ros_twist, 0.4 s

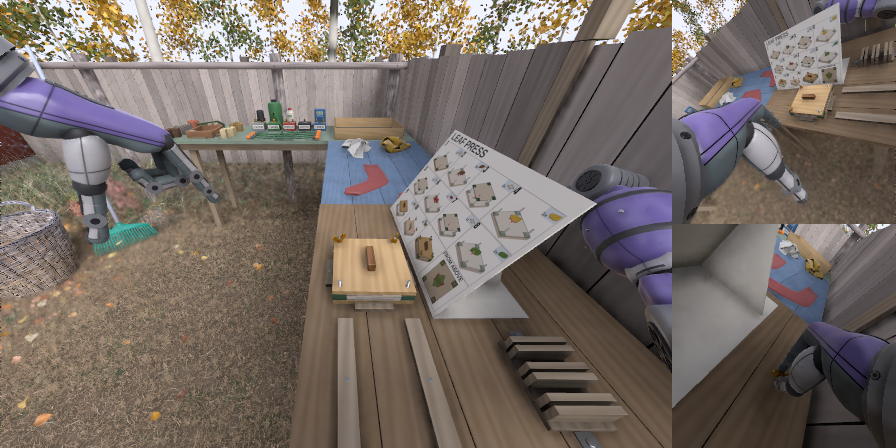R 670 -471 39, 0 -1 -100, 100 9 0, 3, tips 15 33 124, 16 57 126, 7 44 64, -10 42 57. L 425 207 270, 0 0 -100, -72 69 0, 72, tips 15 13 123, 15 -106 124, 6 -44 74, -10 -40 66. Base. Head 0 35. Camera 196 0 412, 82 0 -57, 0 -100 0

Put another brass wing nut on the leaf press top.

right_twist: {linear: {x: -0.143, y: -0.048, z: 0.034}, angular: {x: 0.00, y: -0.01, z: -0.48}}
right_gripper: {position: 0.000}
right_thumb: {thumb_x: 0.000, thumb_y: 0.000, thumb_z: 0.000}
right_index: {index_x: 0.000, index_y: 0.000, index_z: 0.000}
right_middle: {middle_x: 0.000, middle_y: 0.003, middle_z: -0.001}
right_ring: {ring_x: 0.000, ring_y: 0.003, ring_z: -0.003}
left_twist: {linear: {x: 0.000, y: 0.000, z: 0.000}, angular: {x: 0.00, y: 0.00, z: 0.00}}
left_gripper: {position: 0.072}
left_thumb: {thumb_x: 0.000, thumb_y: 0.000, thumb_z: 0.000}
left_index: {index_x: 0.000, index_y: 0.000, index_z: 0.000}
left_middle: {middle_x: 0.000, middle_y: 0.000, middle_z: 0.000}
left_ring: {ring_x: 0.000, ring_y: 0.000, ring_z: 0.000}
cmd_vel: {linear: {x: 0.000, y: 0.000}, angular: {z: 0.000}}
head: {pan: 0.00, tilt: 0.00}
